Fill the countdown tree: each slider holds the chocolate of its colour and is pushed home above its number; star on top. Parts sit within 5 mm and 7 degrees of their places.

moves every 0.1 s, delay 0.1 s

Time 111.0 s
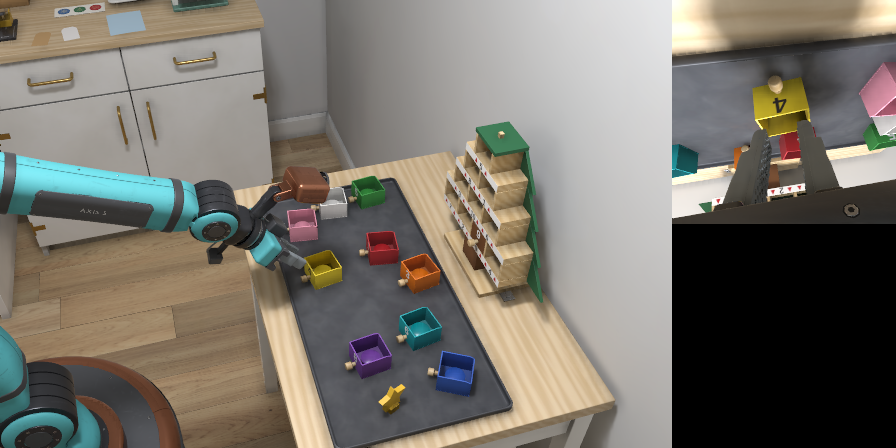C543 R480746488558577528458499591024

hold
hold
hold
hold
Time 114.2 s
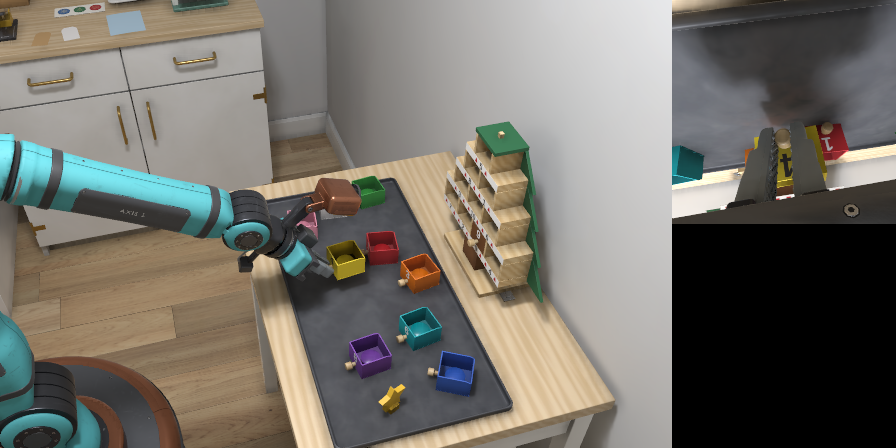C543 R498747485559577524462500592013

R573483479500506499500
R574486479500506499500
R575488479500506499500
R575489480500505499500
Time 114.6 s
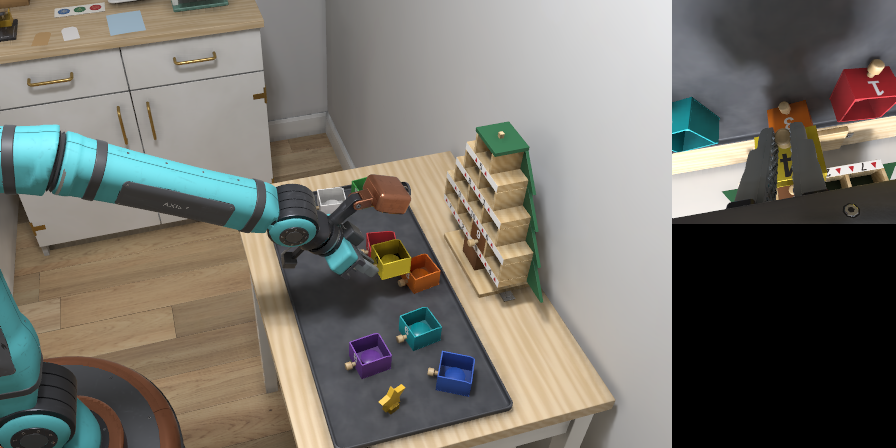C543 R520742479560577521467500594013

R574489482500505499500
R571490485500505499500
R560492491
R546494496
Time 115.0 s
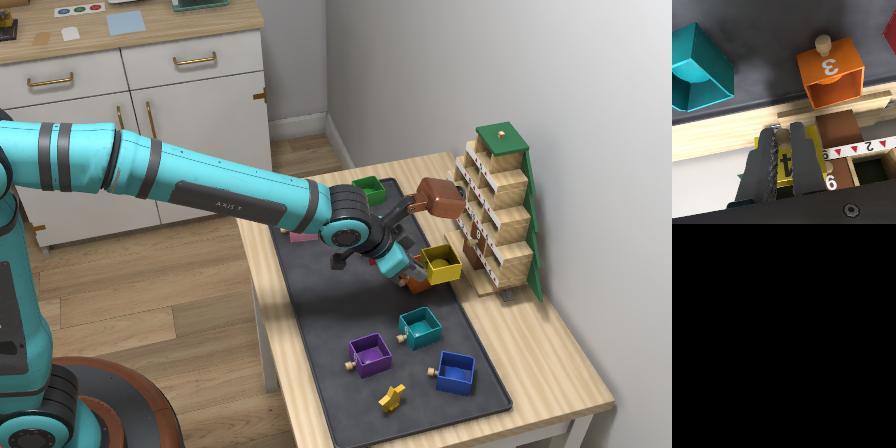C543 R542740474561577518472500596013

R529497499
hold
hold
R501498500
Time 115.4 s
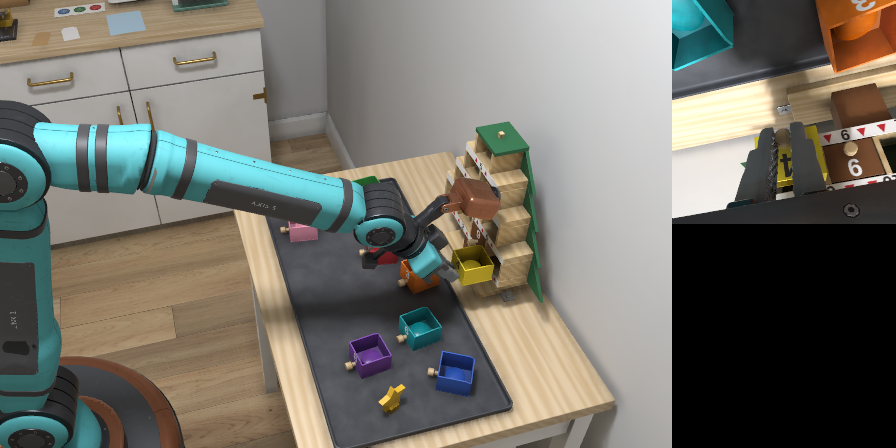C543 R551739473562577517473500596013

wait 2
R501498500
R503498501
R506498502
R509499503
